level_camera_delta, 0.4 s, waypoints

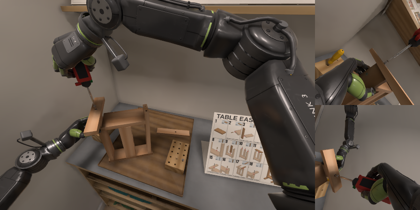R -237 161 374, -31 71 63, -86 8 -51, 35, tips 12 20 124, 18 70 125, 3 70 124, -13 70 121, -29 68 109. L -243 387 364, 98 0 22, 22 1 -98, 53, tips 15 -14 124, 21 -82 125, 3 -82 126, -12 -82 122, -27 -77 109. Base. Head -13 38. Camera 639, 0 61 79, 100 0 0

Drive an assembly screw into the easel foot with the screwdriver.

R500509502499502499485t514559464i502468488m502483494r501492498l500498500 L500500500500500500485t505448479i499530493m501518496r501509499l500500500 B500500500
